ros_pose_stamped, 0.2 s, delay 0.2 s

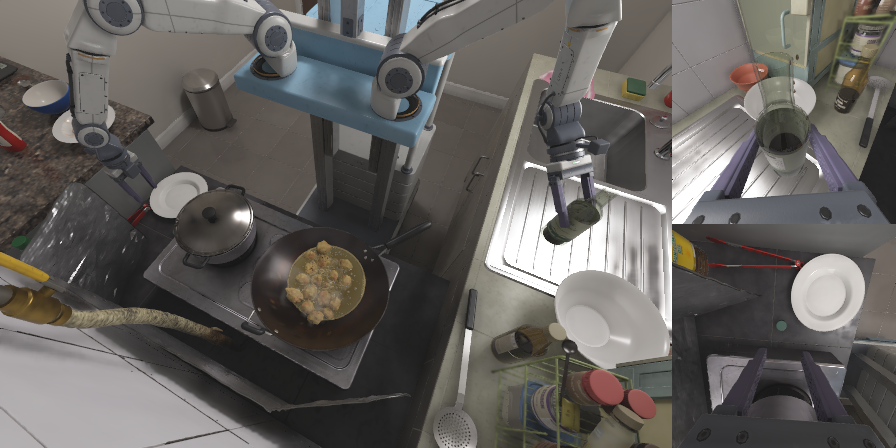R 699 -434 913, 0 0 -100, -100 0 0, 50. L 366 677 1068, 61 56 -56, 68 -73 0, 64. Camera 945 346 1674, -45 -23 -86, -44 90 -1
right_pose: {position: {x: 0.6991, y: -0.4339, z: 0.9132}, orientation: {x: -0.705, y: 0.709, z: -0.001, w: 0.001}}
right_gripper: {position: 0.0500}
left_pose: {position: {x: 0.3663, y: 0.6768, z: 1.0683}, orientation: {x: -0.822, y: -0.322, z: -0.437, w: 0.172}}
left_gripper: {position: 0.0640}

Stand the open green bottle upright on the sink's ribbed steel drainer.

right_pose: {position: {x: 0.6990, y: -0.4339, z: 0.9132}, orientation: {x: -0.705, y: 0.709, z: -0.002, w: 0.002}}
left_pose: {position: {x: 0.3310, y: 0.7055, z: 0.9989}, orientation: {x: -0.794, y: -0.386, z: -0.422, w: 0.206}}
left_gripper: {position: 0.0539}
